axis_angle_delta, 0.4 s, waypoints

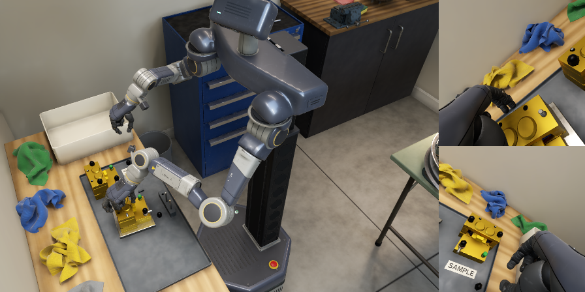R 413 -277 206, 1 0 -100, 99 -17 1, 9, tips 15 28 124, 16 61 125, 6 43 74, -10 40 66, -21 39 59. L 528 -17 106, 0 0 -100, -100 8 0, 67, tips 15 -6 125, 24 -88 126, 6 -87 125, -10 -40 64, -21 -39 59. Base. Camera 638 915 1272, -34 -62 -71, -88 48 0

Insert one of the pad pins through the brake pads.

right position: 0.0 0.0 0.0; gripper: 0.8; thumb: 0.0 0.2 0.0; index: 0.0 0.2 0.0; middle: 0.0 0.0 0.1; ring: 0.1 0.0 0.0; little: 0.0 0.0 0.1
left position: -0.2 0.6 1.8; rotation: 0.10 0.10 0.99 0.3; gripper: 6.6; thumb: 0.0 -0.1 0.0; index: 0.0 0.0 0.0; middle: 0.0 0.0 0.0; ring: 0.0 0.0 0.1; little: 0.0 0.0 0.1
base: 0.0 0.0 0.0
